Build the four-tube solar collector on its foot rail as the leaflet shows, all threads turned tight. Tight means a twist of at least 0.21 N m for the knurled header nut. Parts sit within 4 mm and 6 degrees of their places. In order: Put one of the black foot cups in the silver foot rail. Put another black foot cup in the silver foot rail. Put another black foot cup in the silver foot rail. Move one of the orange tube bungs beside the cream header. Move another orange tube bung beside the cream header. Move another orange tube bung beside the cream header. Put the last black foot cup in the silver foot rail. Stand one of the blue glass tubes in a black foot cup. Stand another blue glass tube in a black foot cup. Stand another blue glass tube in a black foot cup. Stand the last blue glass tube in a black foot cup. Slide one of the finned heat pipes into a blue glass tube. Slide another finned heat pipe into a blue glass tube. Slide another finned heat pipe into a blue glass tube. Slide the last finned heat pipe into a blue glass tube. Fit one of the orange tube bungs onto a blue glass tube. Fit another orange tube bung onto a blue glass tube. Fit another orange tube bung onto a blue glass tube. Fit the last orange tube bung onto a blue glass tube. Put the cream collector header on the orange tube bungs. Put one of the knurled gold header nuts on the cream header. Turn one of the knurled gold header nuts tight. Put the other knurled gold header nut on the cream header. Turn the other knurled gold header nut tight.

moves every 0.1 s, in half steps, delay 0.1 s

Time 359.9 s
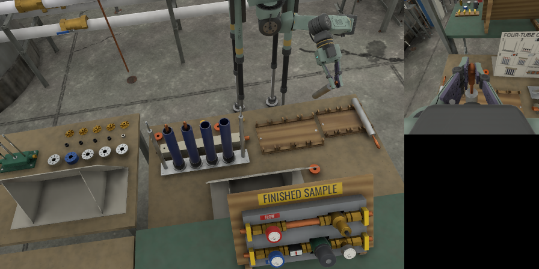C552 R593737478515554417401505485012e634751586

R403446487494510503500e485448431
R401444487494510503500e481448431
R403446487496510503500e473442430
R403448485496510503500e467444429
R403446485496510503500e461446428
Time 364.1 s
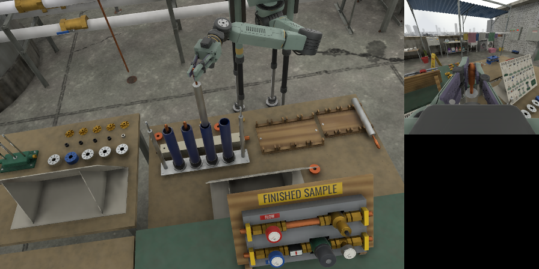C552 R463686455459500409409500541012e573716518

R500508500
hold
hold
hold
R502534500
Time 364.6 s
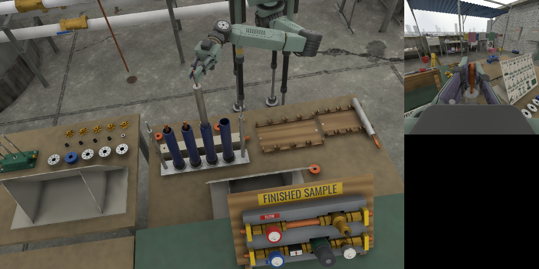C552 R463688455459500409409500541012e573717518

R502572500e515538494
R500600498e515558490
R498606500e511564489
R500614502e511566491
R500614502e511566495
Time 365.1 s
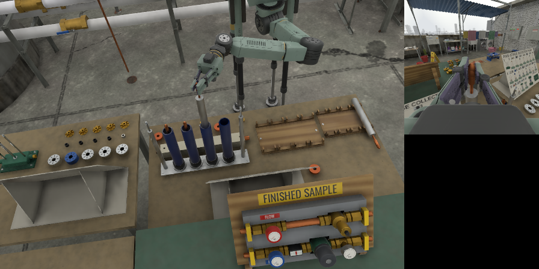C552 R463706455459499409409500541012e576728516

R500614500e510566497
R500612500e508568499
R500610500
R500610502e503568504
R500590500e505548505
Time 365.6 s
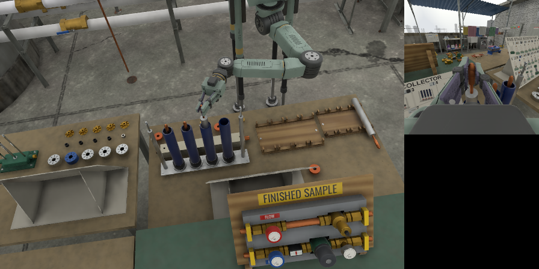C552 R463736455459499409409500541012e578747516

R500574502e503540506
R500542500e501524504
hold
hold
hold
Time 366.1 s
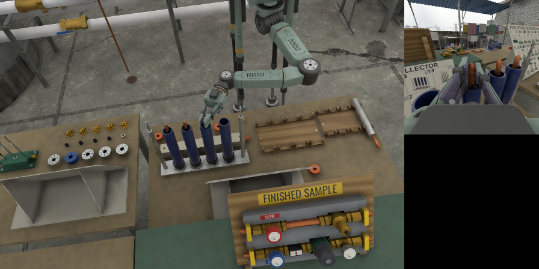C552 R463751455459499409409500541012e578756517

hold
R500504500
R500510500
R500510500
R500506500
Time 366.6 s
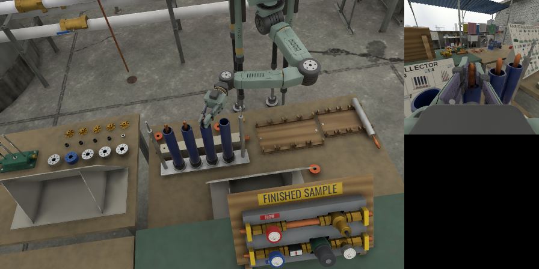C552 R463753455459500409409500541012e578756517

hold
R502502500500500502512
hold
R500500500500500500500
hold
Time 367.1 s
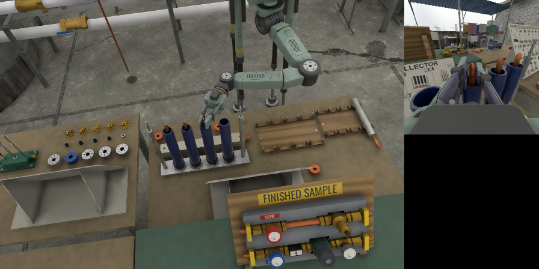C552 R463753455459499409409500541020e578757517

R502500502
R511494522
R519488541e521492507
R522486549e525488507
R518488545
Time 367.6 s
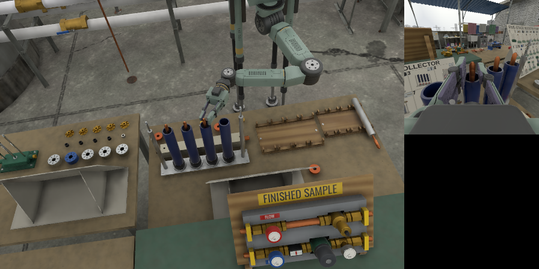C552 R466752461459499409409500541024e581757518

R512494528
hold
R500500500
hold
R504498501502500498510
R531494506511498495500
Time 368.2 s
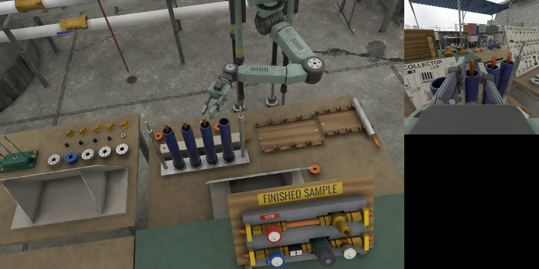C552 R468750465459499409409500541024e583756519

R563488514521494491500e546464520
R586486519528490487500e563448530
R596486523532490486500e568438537
R602490521534490486500e572446548
R606494520534490484500e572454554
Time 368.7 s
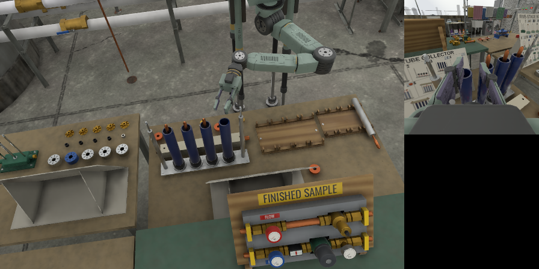C552 R484748469465520408407500536034e596746525

R611496516534490486500e569460561
R609506512532490488500e564470565
R612512507532490488500e562476569
R611516502530490488500e554486566
R611522500528490489500e548498565
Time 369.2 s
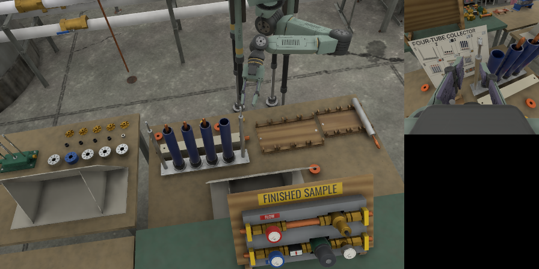C552 R513748473477549416404502528034e614737541

R607528498525490491500e546504565
R608534494523490493500e540506564
R606538490521492493500e535514559
R601542487519492494500e531520554
R601548483517492496500e524522549
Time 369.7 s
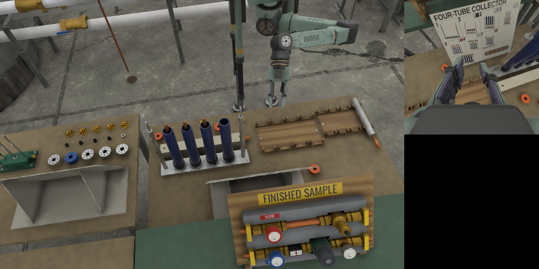C552 R541756472487568428402504521034e625739558

R597550482515492496500e520522545
R597552480515492496500e517518539
R597552482515492494500
R597552482517490494500
R597552482517490494500
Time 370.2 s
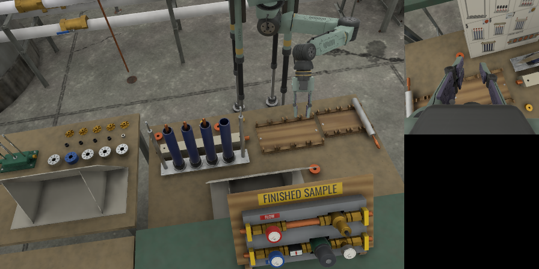C552 R567769468494578437401505515034e630745569

R597554484517490494500e504502515
R597552486519490492500
R599552487519488490500
R595554486519488490500
R595552486521488491500e496492485
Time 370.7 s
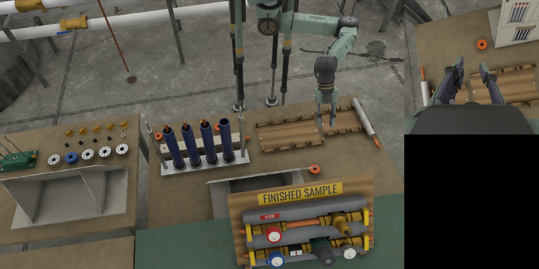C552 R592783464504587451401509507034e631746572

R598554489524486489500e493488479
R598552489524486487500e490488470
R598552489524486487500
R596554490524486487500
R596550490524486485500
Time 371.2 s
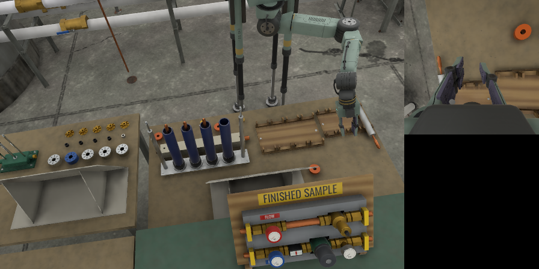C552 R618797461517594472402517499034e629745566

R596552492526486485500e473498446
R594552492526486485500e466500439
R586546491522486487500e464506439
R568538493518490488500
R547526494513492492500
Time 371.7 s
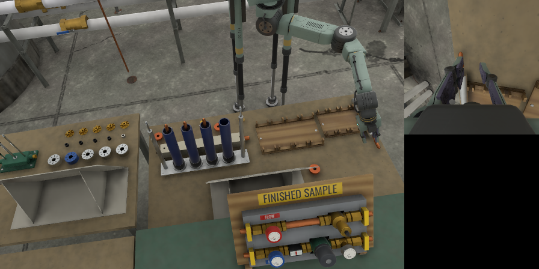C552 R643811459530595496405529492034e622746551

R525512497507496495500
hold
hold
hold
hold
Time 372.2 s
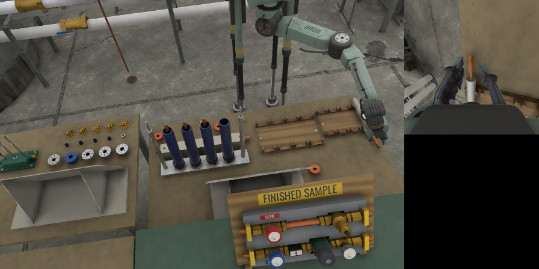C552 R649814458533594504406533491034e617748545

R508522499500500498500
R514540502
R516550502
R516542502
R514536502
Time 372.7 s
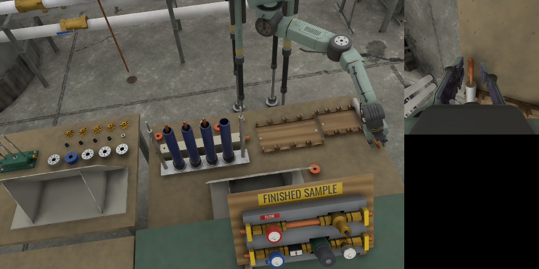C552 R651821458534594504406534491034e617751545

R510526501
R504514499
R500504500
hold
R500498500500500500466
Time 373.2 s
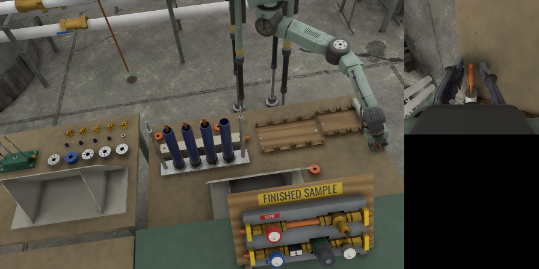C552 R654827459534594504407534491034e616755544

R500500500
hold
hold
hold
hold
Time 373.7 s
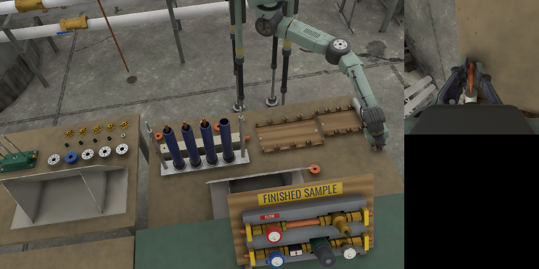C552 R654826459534594504407534491013e616755544

hold
hold
hold
hold
R499472504486498498500
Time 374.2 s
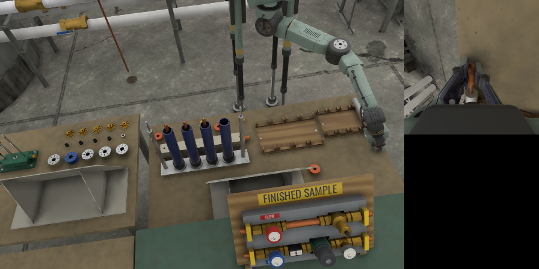C552 R654826459534594504407534491012e616755544

R499442508474498497500e553468575
R498420516464498497500e563464601
R497414522462500499500e557468604
R498414528460500499500e550476611
R498414532460500497500e540480608
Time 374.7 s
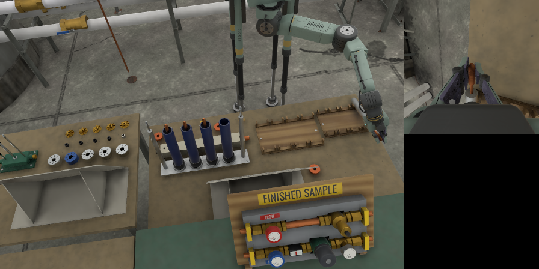C552 R653812462537591482407534483012e628749562

R495420538462500497500e531486605
R495418542462500497500
R496416550462498497500
R495416552462498497500
R494410550466500498500e501504597
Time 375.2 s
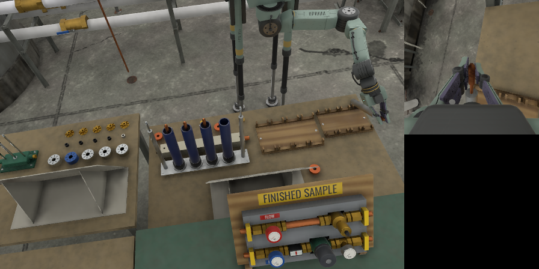C552 R652790472540578451409529472012e635746592

R492400547470500498500e497490584
R483398538478502499500e496480562
R468404528484502498500e497480542
R444414513490502499500e498470514
R421430502494504499500e499460492
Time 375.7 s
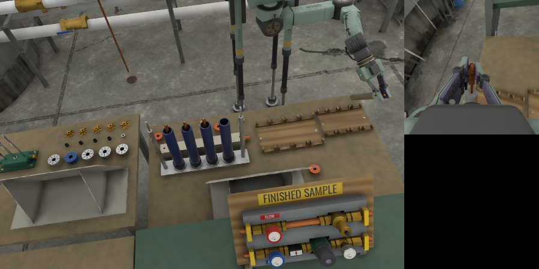C552 R648765483541562433409522465012e635744612

R406440492e501458474
R401438489498506498500e500454466
R400442491e499454460
R402444491500506500500e496452455
R403444489498506502500e494452453
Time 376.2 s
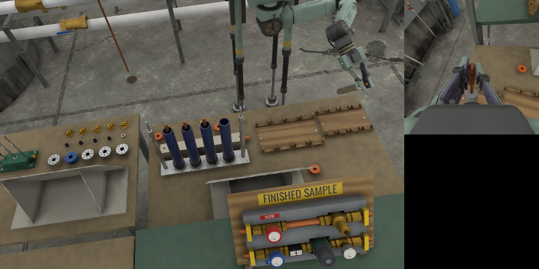C552 R625748482539559429408522467012e635733607

R403444489498506502500e492450453
R402444491498506502500e490454450
R400444491496508503500e485456446
R400444491495510505500e484458450
R400444491495510505500e482458449
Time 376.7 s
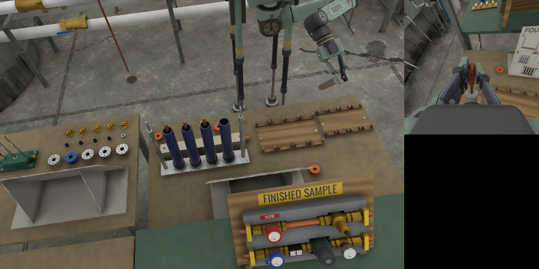C552 R599733480534558426406519472012e632721594

R403444489493510507500e480462449
R401444489493512509500e478464449
R400446491493514509500e478468451
R400444491491514511500e476470451
R400444491490514513500e476492434
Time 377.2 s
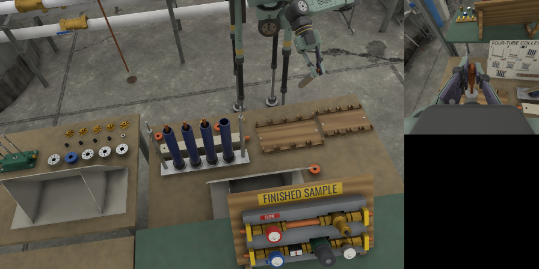C552 R573718478522555420403511480012e627711580

R398444491490516515500e476506422
R398446491488516515500
R400444491488514515500
R400444493488516515500e459502424
R400446491488516515500e458504424
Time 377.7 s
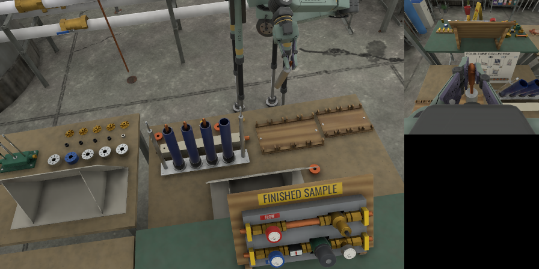C552 R546704475505549413400497493012e619708563

R401448487488516515500e454496434
R399446489486516514500e445502426
R397450485483514510500e443502430
R398454477479514505500e436504431
R397458468474514501500e434506435
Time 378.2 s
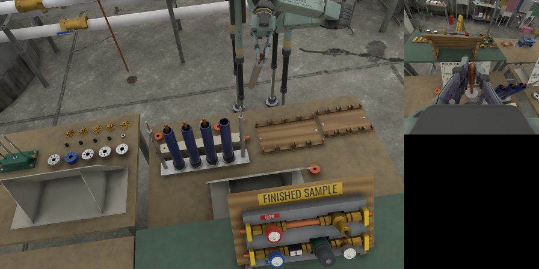C552 R520690472488538408401485507012e606708544

R398462462470512496500e433504441
R399468457467510494500e429516438
R403474455465510491500e434518447
R415482459469510492500e446508465
R432488467473508490500
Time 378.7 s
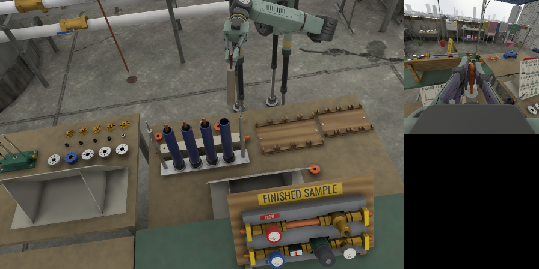C552 R493681462479513403402493520012e588710528

R458502480483504494500
R481518489492502497500
R495518495
hold
hold
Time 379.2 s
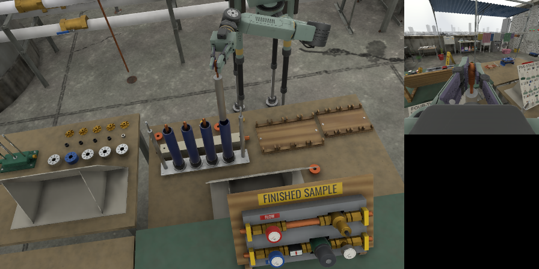C552 R483682457476500403403500524012e582712524

hold
hold
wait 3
R502500500
hold
hold
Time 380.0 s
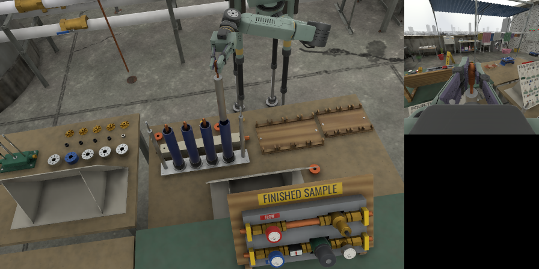C552 R483682457476501403403500524012e582712524

hold
R500502500
R500506500
R500510500
R500512500
R502512500
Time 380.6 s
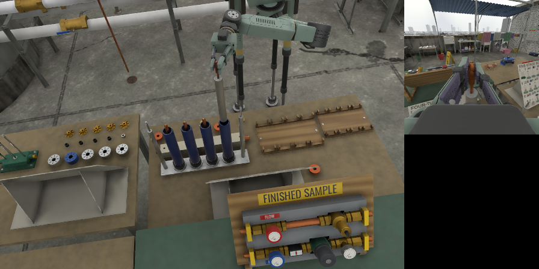C552 R483683457476501403403500524012e583713524

R502510500
R500510500
R498510500
R498512500
R500512500e508500503
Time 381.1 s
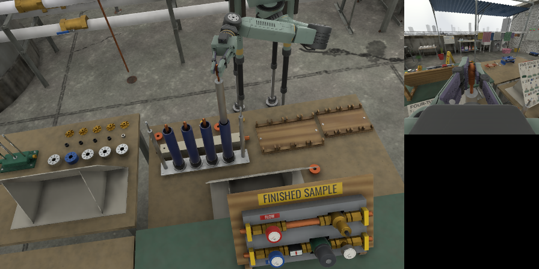C552 R483686457476500403403500524012e583715523

R500510500e506500503
hold
hold
hold
R500534500
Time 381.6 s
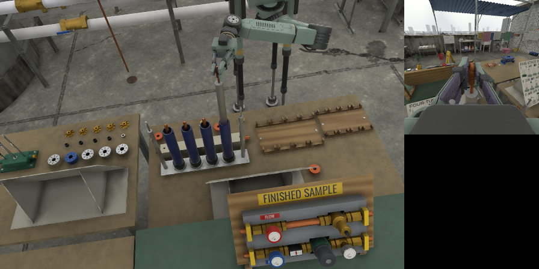C552 R483688457476501403403500524012e584715524

R500572500e515534494
R500598498e515552490
R502608500e517554492
R500610500e513558492
R500612500e511556493
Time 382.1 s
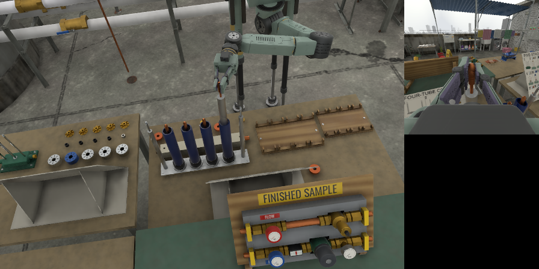C552 R483709457476500403403500524012e586725522

R500614500e507562493
R500614500e505562495
R500612500e503562496
R500606500e502558498
R500590500
